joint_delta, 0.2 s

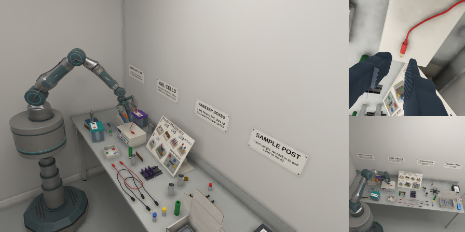R joints 23 41 98 -23 25 80, 613 -294 1066, 21 -27 -94, 97 14 18, 25. Torso joints 348. Base. Camera -54 -1713 1920, 55 70 -45, 81 -58 8

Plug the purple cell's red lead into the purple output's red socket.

R509536482432476554500 B500500500
